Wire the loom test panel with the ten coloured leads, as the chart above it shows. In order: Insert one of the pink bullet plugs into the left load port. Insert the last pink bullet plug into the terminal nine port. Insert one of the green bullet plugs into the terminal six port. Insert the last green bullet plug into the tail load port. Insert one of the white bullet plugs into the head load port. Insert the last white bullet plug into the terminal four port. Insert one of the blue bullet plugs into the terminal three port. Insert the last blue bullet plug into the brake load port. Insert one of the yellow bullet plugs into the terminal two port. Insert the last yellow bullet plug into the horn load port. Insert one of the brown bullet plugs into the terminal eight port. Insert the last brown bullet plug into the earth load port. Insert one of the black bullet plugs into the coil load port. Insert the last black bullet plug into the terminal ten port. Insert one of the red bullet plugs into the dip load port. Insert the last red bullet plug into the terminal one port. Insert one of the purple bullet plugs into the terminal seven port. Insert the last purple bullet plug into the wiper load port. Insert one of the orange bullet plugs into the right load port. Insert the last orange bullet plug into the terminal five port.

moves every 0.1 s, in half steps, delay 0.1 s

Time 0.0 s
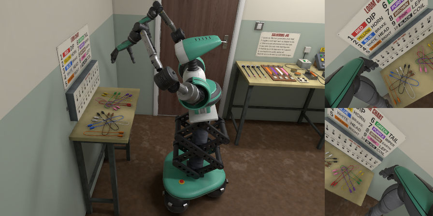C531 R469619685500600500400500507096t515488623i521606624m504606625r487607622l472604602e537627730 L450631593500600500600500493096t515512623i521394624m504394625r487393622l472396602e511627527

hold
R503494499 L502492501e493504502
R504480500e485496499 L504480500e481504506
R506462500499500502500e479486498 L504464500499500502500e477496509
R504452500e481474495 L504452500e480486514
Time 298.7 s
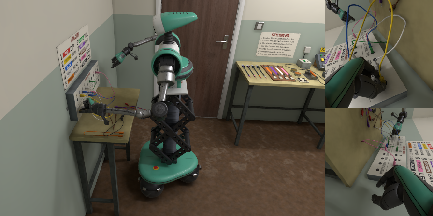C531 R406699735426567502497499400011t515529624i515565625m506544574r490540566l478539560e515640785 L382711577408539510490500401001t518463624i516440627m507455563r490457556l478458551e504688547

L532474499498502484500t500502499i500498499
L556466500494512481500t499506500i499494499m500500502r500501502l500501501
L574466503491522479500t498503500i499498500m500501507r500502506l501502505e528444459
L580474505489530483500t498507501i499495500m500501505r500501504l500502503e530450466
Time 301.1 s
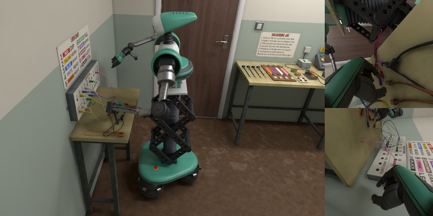C531 R406699735426567502497499400011t515529624i515565625m506544574r490540566l478539560e516640785 L430734614456567560420501440013t516473624i515433626m506457574r490459566l479461560e506686545

L494518493500498500500
L493522495
L497518497
L500514500
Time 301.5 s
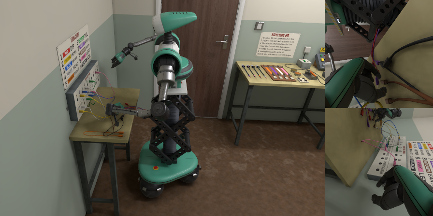C531 R406699735426567502497499400011t515529624i515565625m506544574r490540566l478539560e515640785 L429738613455567560420501440013t516473624i515433626m506457574r490459566l479461560e506687546

L502510501
hold
hold
Lt500498500i500504500
Lt499496500i500506500
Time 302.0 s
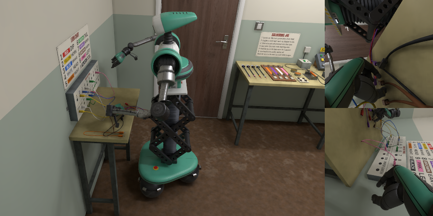C531 R406699735426567502497499400011t515529624i515565625m506544574r490540566l478539560e515640785 L429740613455567560420501440013t515473624i515433626m506457574r490459566l479461560e506688547

L500500500i500506500
Lt500496500i501506500
Lt500496500i501506500
Lt500496500i501507500
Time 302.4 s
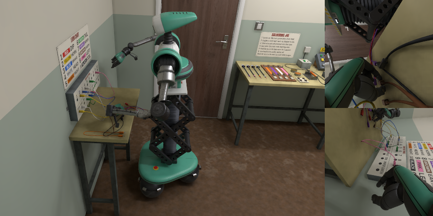C531 R406699735426567502497499400011t515529624i515565625m506544574r490540566l478539560e515640785 L429740613455567560420501440006t515469624i516439626m506457574r490459566l479461560e506688547

Lt500501500i500505499
Lt501491497i502512495m500500499r500500499l500500499
Lt502478492i504523490m500500497r500500497l501500497
Lt502481494i503518493
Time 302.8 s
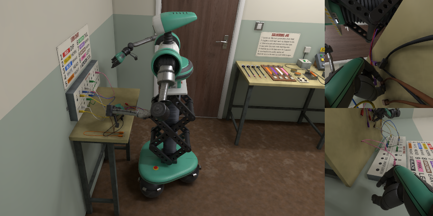C531 R406699735426567502497499400011t515529624i515565625m506544574r490540566l478539560e515640785 L429740613455567560420501440002t515468624i516444625m506457574r490459565l478461559e506688547

Lt501485496i502515495m500500497r500500497l501499497
Lt502483495i502518493m500500497r500500497l501499497
Lt501487496i502514495m500500497
Lm500500497r500500497l500500498
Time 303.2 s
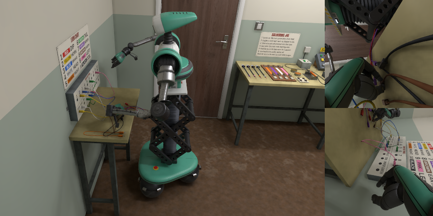C531 R406699735426567502497499400011t515529624i515565625m506544574r490540566l478539560e515640785 L429740613455567560420501440000t515465624i516444626m506456570r490459561l479460555e506688547

Lm500500497r500500497l500500498
Lm500500497l500500498
Lm500500497r500499498l500499498
L500498500
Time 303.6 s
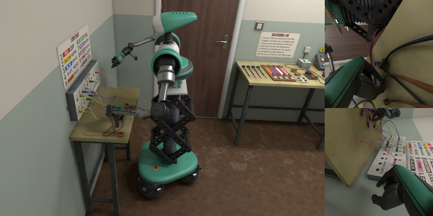C531 R406699735426567502497499400011t515529624i515565625m506544574r490540566l478539560e515640785 L429740613455567560420501440001t515466624i516443626m506456566r490460558l479460553e506688547

L507486494m500500497r499499498
L512472485
L520458476502502501500m500499498r499499499l500499499
L526448465505504504500
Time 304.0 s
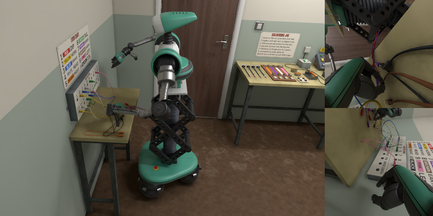C531 R406699735426567502497499400011t515529624i515565625m506544574r490540566l478539560e515640785 L431736611455567559420501439001t515466624i516443626m506456563r490459557l479459552e507686545

L531440452507504505500t502486496i503516494r500498499
L531438441509504505500t502483494i504519492e537444465
L521444429507500505500t502481493i504522491
L508452417505494504500t503478492i503524489
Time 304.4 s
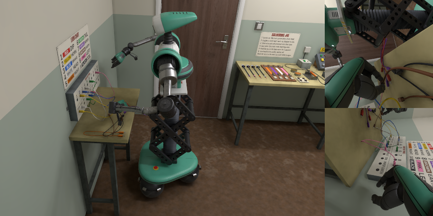C531 R406699735426567502497499400011t515529624i515565625m506544574r490540566l478539560e515640785 L437723600454562564419500441001t515465624i520444626m506455563r490457556l478458551e514676538

L500460406502488501500t504476490i500526487
L493462395501482498500t505473489i504529485
L488464386501480498500e522488498
L485466383498478499500e512488496
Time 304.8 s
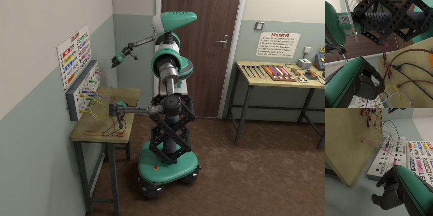C531 R406699735426567502497499400011t515529624i515565625m506544574r490540566l478539560e515640785 L437714579448561559426501433000t514465624i516444626m506455563r490457556l478458551e522671536

L481470381498476499500e504488495
L480470383499474497500e496488494
L480464383497474497500e490484492
L481458386497474497500e486480491
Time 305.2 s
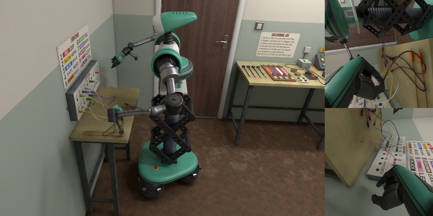C531 R406699735426567502497499400011t515529624i515565625m506544574r490540566l478539560e515640785 L433707554439562549438501421000t514465624i516444626m506455563r490457556l478458551e523668535

L483444393498474499500e485478490
L484430402498476499500e483474489
L488414418500476500500e485476490
L490398436500480500500e488478493
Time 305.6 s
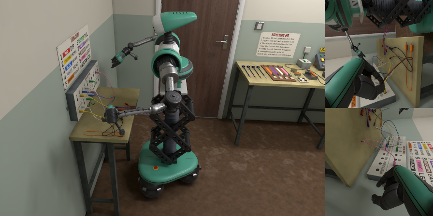C531 R406699735426567502497499400011t515529624i515565625m506544574r490540566l478539560e515640785 L430694531432563537453501412000t514465624i516444626m506455563r490457556l478458551e520663532

L495386462499484502500e492478493
L500380483501488503500t506473488e496480494
L504378501501490503500e495484496
L506378513500494504500e491482495
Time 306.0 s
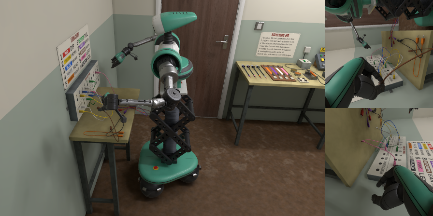C531 R406699735426567502497499400011t515529624i515565625m506544574r490540566l478539560e515640785 L429670524427562530463501407000t515464624i516444626m506455563r490457556l478458551e518658531

L507378520502496505500e488476493
L507380522503496503500
L505378527500496504500t502474489
L507382533501496503500
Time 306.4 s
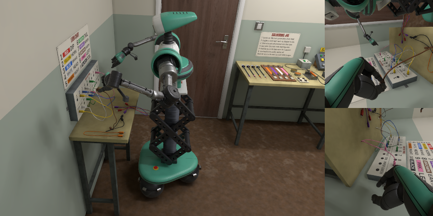C531 R406699735426567502497499400011t515529624i515565625m506544574r490540566l478539560e515640785 L430643528424560527467501406000t518464624i516444626m506455563r490457556l478458551e515653530

L507384537501496503500
L506384541501496503500
L505388549
L506394558500498500500
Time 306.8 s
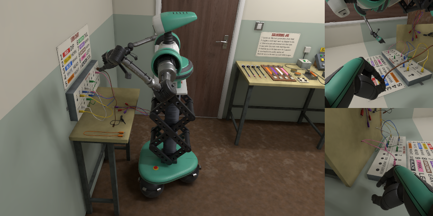C531 R406699735426567502497499400011t515529624i515565625m506544574r490540566l478539560e515640785 L431618536423558525469500405000t517464624i516444626m506455563r490457556l478458551e510645528

L505406560
L504418557501500498500t501474488
L503432548501500498500
L501442541
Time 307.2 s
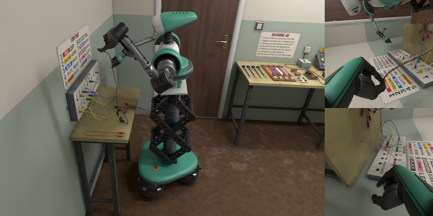C531 R406699735426567502497499400011t515529624i515565625m506544574r490540566l478539560e515640785 L431599548423559525470501405000t517464624i516444626m506455563r490457556l478458551e506633529

L501454530500498500500t501474489
L502464524
L501480513500500500500
hold
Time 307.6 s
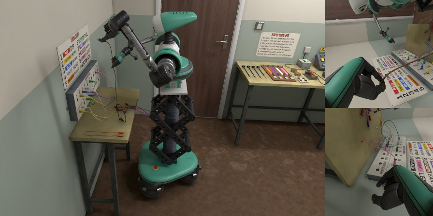C531 R406699735426567502497499400011t515529624i515565625m506544574r490540566l478539560e515640785 L431589555424560524471501404000t517464624i516444626m506455563r490457556l478458551e504625530

hold
Lt499481493i504522490
Lt498489496i503515494
hold
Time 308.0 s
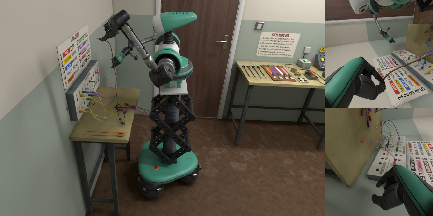C531 R406699735426567502497499400011t515529624i515565625m506544574r490540566l478539560e515640785 L431589555424560524470501404000t516465624i516444626m506455563r490457556l478458551e504624530

hold
hold
hold
hold
